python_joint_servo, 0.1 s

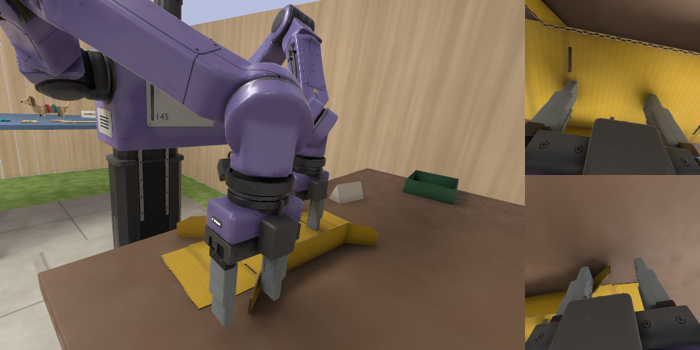R joints 115 21 42 73 -32 -76 61, 601 -184 33, 0 0 -100, -11 -99 0, 60. L joints 129 -7 28 87 -10 -54 49, 512 34 14, 0 0 -100, -11 -99 0, 94. Torso joints 658. Base. Camera 772 -369 254, -65 71 -27, 72 69 10
right.servo_j([2.004, 0.371, 0.736, 1.278, -0.560, -1.327, 1.068])
right.gripper.move(0.060)
left.servo_j([2.249, -0.122, 0.496, 1.520, -0.182, -0.946, 0.857])
left.gripper.move(0.094)
torso.move(0.658)
base.move(0.000, 0.000, 0.000)

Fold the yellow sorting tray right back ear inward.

right.servo_j([2.123, 0.458, 0.671, 1.554, -0.646, -1.214, 1.137])
right.gripper.move(0.055)
left.servo_j([2.226, -0.131, 0.485, 1.508, -0.184, -0.929, 0.865])
torso.move(0.657)
